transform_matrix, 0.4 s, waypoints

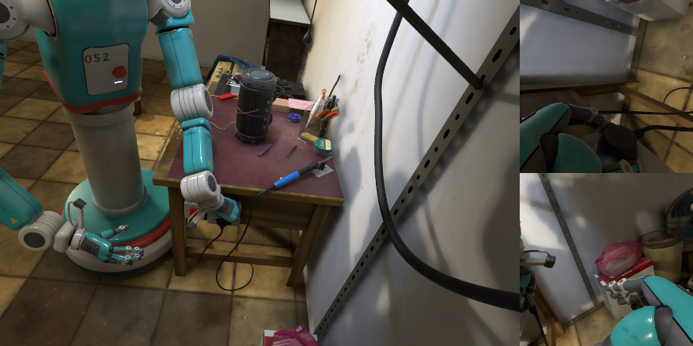R 329 -94 375, 8 94 -34, 100 -8 0, 63, tips 10 -8 81, 14 69 82, 3 70 83, -8 70 80, -19 69 68. L 383 116 342, -40 22 -89, -78 -60 21, 27, tips 12 -10 82, 15 -47 83, 6 -47 83, -6 -29 37, -14 -28 34. Camera 749 -222 928, -49 59 -64, 69 71 14
right matrix: 0.028 0.997 0.078 0.329 0.341 -0.083 0.936 -0.094 0.940 0.000 -0.342 0.375; gripper: 0.063; thumb: 0.010 -0.008 0.081; index: 0.014 0.069 0.082; middle: 0.003 0.070 0.083; ring: -0.008 0.070 0.080; little: -0.019 0.069 0.068
left matrix: 0.485 -0.775 -0.405 0.383 -0.772 -0.597 0.218 0.116 -0.410 0.207 -0.888 0.342; gripper: 0.027; thumb: 0.012 -0.010 0.082; index: 0.015 -0.047 0.083; middle: 0.006 -0.047 0.083; ring: -0.006 -0.029 0.037; little: -0.014 -0.028 0.034

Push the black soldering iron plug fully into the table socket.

right matrix: 0.028 0.996 0.079 0.330 0.347 -0.084 0.934 -0.094 0.938 0.001 -0.348 0.375
left matrix: 0.488 -0.774 -0.403 0.385 -0.772 -0.599 0.215 0.114 -0.408 0.207 -0.889 0.341; gripper: 0.032; thumb: 0.012 -0.007 0.082; index: 0.015 -0.050 0.083; middle: 0.006 -0.050 0.083; ring: -0.006 -0.028 0.037; little: -0.014 -0.026 0.035
